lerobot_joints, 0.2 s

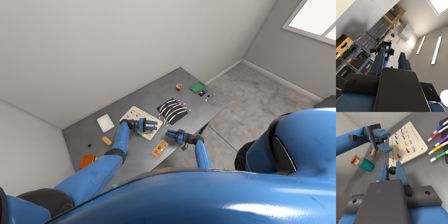R joints 12 -18 91 82 -66 -74, 408 -80 120, 54 81 -25, 66 -58 -47, 21. L joints 0 22 43 78 -98 4, 475 1 139, -20 -97 -12, 47 -21 86, 37. Torso joints 845. Base. Camera 99 -13 907, 52 -11 -84, -21 -98 0
{"right_j1.pos": 12.2, "right_j2.pos": -18.5, "right_j3.pos": 91.5, "right_j4.pos": 81.8, "right_j5.pos": -65.9, "right_j6.pos": -73.7, "right_grip.pos": 23, "left_j1.pos": 0.3, "left_j2.pos": 21.6, "left_j3.pos": 43.2, "left_j4.pos": 78.4, "left_j5.pos": -97.8, "left_j6.pos": 3.7, "left_grip.pos": 40, "t1.pos": 845.0, "forward.pos": 0.0, "left.pos": 0.0, "turn_left.pos": 0.0}

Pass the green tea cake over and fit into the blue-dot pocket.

{"right_j1.pos": 6.9, "right_j2.pos": -20.2, "right_j3.pos": 97.0, "right_j4.pos": 70.8, "right_j5.pos": -60.2, "right_j6.pos": -65.0, "right_grip.pos": 16, "left_j1.pos": 0.3, "left_j2.pos": 21.6, "left_j3.pos": 43.4, "left_j4.pos": 78.2, "left_j5.pos": -97.9, "left_j6.pos": 3.7, "left_grip.pos": 40, "t1.pos": 845.0, "forward.pos": 0.1, "left.pos": -0.2, "turn_left.pos": 0.0}
